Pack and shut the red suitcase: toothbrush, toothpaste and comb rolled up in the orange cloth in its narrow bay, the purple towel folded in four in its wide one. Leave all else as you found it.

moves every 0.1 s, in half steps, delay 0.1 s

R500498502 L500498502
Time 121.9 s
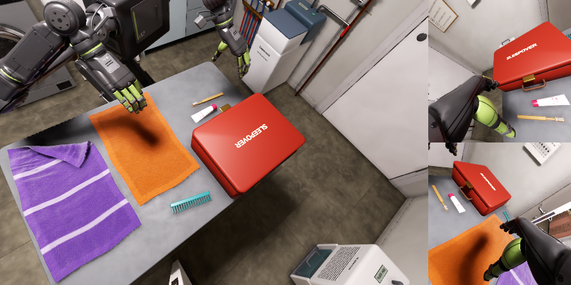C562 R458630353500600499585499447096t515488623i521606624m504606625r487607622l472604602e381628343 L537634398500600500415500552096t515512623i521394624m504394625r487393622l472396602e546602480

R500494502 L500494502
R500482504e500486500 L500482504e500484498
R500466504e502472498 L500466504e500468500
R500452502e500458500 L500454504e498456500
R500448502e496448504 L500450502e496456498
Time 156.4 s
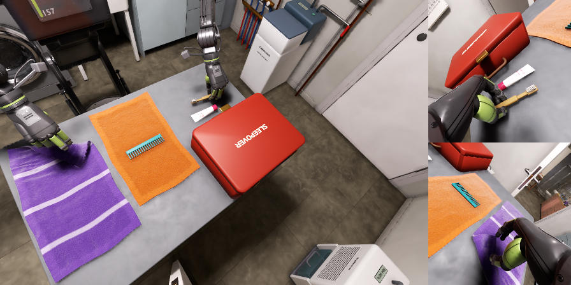C562 R408657325500600500575500434040t515519624i524575625m507574625r490540566l479539560e313608330 L527673397500600500447500585009t515468624i524445626m507444625r491459557l479459552e509608493

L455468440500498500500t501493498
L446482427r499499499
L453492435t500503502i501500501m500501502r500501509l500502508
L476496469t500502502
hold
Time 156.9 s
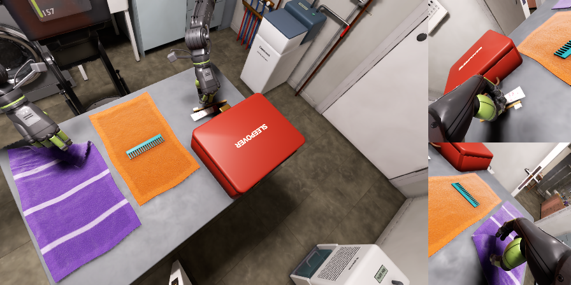C562 R408657325500600500575500434040t515519624i524575625m507574625r490540566l479539560e313608330 L517666382500600500446500584000t515459622i523449625m506449623r490459558l478459553e511610479

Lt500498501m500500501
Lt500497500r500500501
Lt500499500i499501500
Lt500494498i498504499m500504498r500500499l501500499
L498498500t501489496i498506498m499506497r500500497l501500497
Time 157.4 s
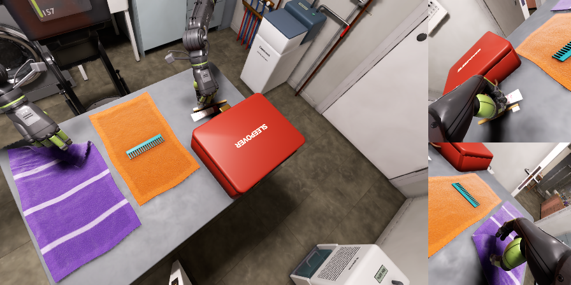C562 R408657325500600500575500434040t515519624i524575625m507574625r490540566l479539560e313608330 L516666381500600500446500584000t515459624i524449626m506449626r490460566l478461559e511611478

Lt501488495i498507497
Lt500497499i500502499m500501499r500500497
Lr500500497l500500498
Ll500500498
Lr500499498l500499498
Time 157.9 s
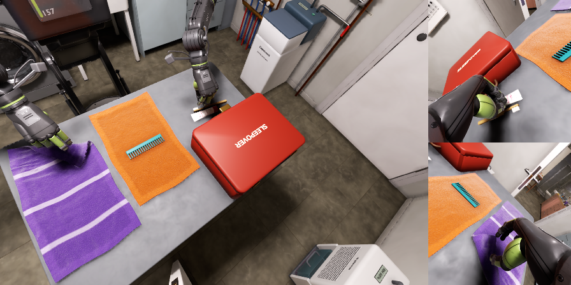C562 R408657325500600500575500434040t515519624i524575625m507574625r490540566l479539560e313608330 L516666381500600500446500584000t515458624i524450625m506450625r490460562l479460556e511611478

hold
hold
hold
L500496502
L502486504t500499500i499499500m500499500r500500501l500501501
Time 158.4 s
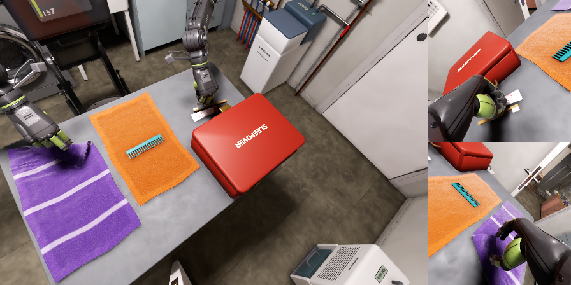C562 R408657325500600500575500434040t515519624i524575625m507574625r490540566l479539560e313608330 L516666381500600500446500584000t515459624i524450625m506450625r490459560l479459554e511611478

L510474509500502500500t500507500i501491501m500491501r500500502l500500502
L527470517500504500500t500515500i500485500m501484500
L549476529500506500500t500516500i500483501m500483500r500500502l500500502
L568494540500506500500i499488499r500500502
L578514544500506500500r500500502l500500502
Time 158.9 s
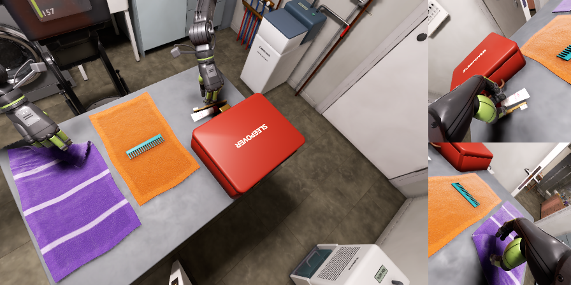C562 R407657325500600500575500434040t515519624i524575625m507574625r490540566l479539560e313608330 L522661384500600500448500586019t515470624i524437626m507436625r490459562l478460556e511608482

L570532540500508500500i500498499r500500502
L551540529r500500502
L527538517500504498500l500501501
L510530509500504498500r500500501
Ll501501501
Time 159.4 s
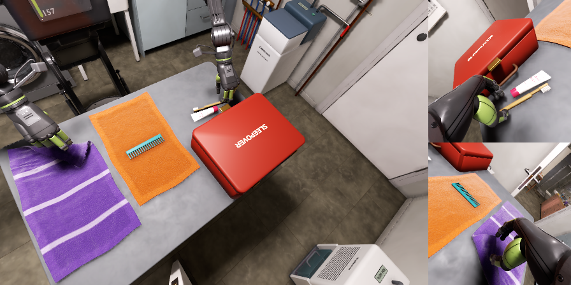C562 R408657325500600500575500434040t515519624i524575625m507574625r490540566l479539560e313608330 L537669393500600500453500588030t515475624i524431625m507431625r490459565l478460558e510609488

hold
L498498500
hold
L498500502
L498502502
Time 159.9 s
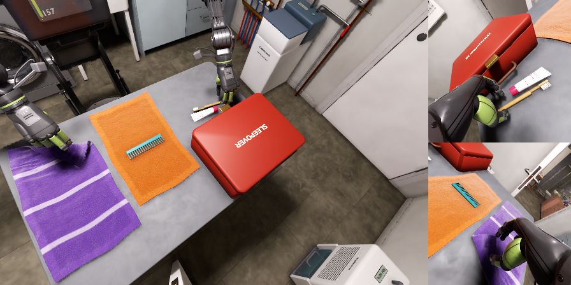C562 R408657325500600500575500434040t515519624i524575625m507574625r490540566l479539560e313608330 L538671393500600500454500589030t515475624i524431625m507431625r490459566l479461559e510610488

L498508500
L498516500
L498522500
L500524500
L498524502
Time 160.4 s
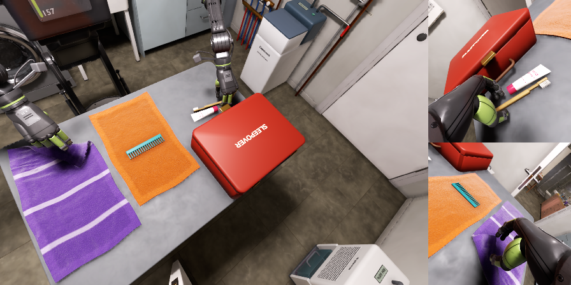C562 R408657325500600500575500434040t515519624i524575625m507574625r490540566l479539560e313608330 L538676393500600500454500589030t515475624i524431625m507431625r490459566l479461559e510611487

L498516502
L498510500
hold
hold
hold
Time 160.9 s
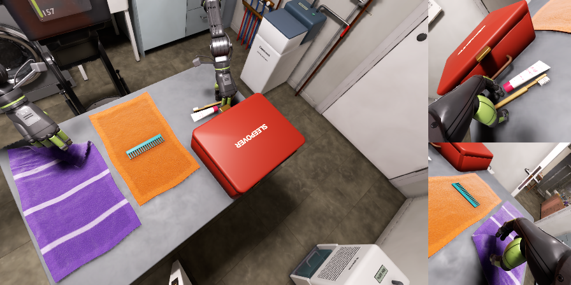C562 R408657325500600500575500434040t515519624i524575625m507574625r490540566l479539560e313608330 L538679393500600500454500589030t515475624i524431625m507431625r490459566l479461559e510612487

Lt500496500i500504500m500505500
hold
hold
Lt500496500i500504500m500505500
Li500504500m500505500
Lt500497500m500505500
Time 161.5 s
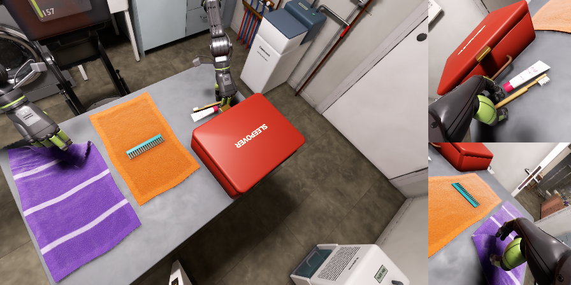C562 R408657325500600500575500434040t515519624i524575625m507574625r490540566l479539560e313608330 L538679393500600500454500589020t515471624i524436625m507437625r490459566l479461559e510612487

Lt500497500i500504500m500505500
Lt500496500i500504500m500505500
Lt500496500i500504500m500505500
Lt500496500i500504500m500505500
Lt500501500i500504500m499500500
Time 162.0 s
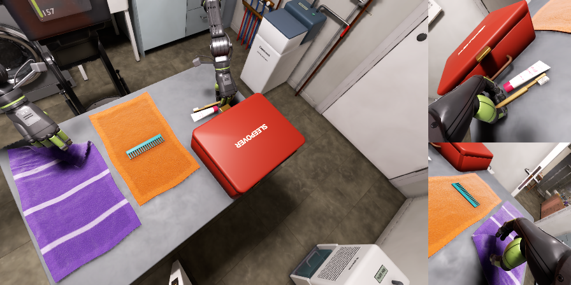C562 R408657325500600500575500434040t515519624i524575625m507574625r490540566l479539560e313608330 L538679393500600500454500589010t515468624i524442625m507444626r490459566l479461559e510612487

Lt500501500i500504500m500500499
Li500505500
L498500502t500493499i499501500m500504499
Lt501486496i499503498m499507498r500500498l500500498
Lt502480494i498506497m499509497r500500497
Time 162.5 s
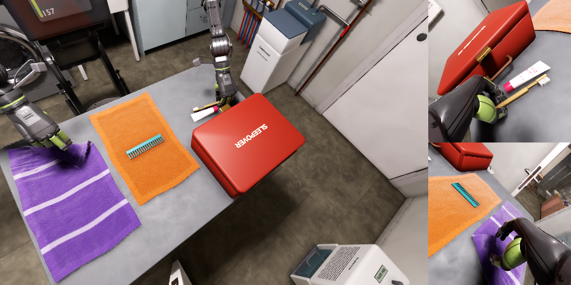C562 R408657325500600500575500434040t515519624i524575625m507574625r490540566l479539560e313608330 L538679393500600500454500589008t515468625i524445626m506445625r490459566l479461559e510612487

Li498507497m499509496l501500497
Li498508497r500500497
Lr500500497l501499498
Ll500500498
Lr500500497l500500498
L500496502
